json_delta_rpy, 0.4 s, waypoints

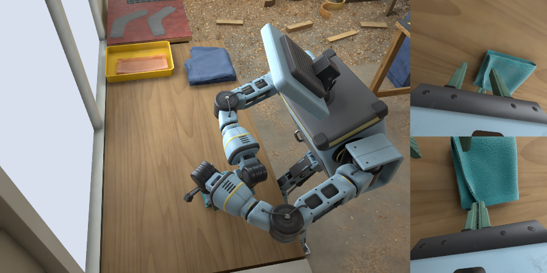R 428 54 42, 17 -32 -93, 4 -94 33, 3. L 531 89 66, -18 -1 -98, 4 -100 1, 50. Base. Camera 752 709 1198, -19 -63 -75, -96 29 0

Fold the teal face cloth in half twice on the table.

{"right": {"position": {"x": 1.0, "y": 3.4, "z": -1.4}, "rotation": {"roll": -1.8, "pitch": -0.4, "yaw": 0.0}, "grip": 0.06}}
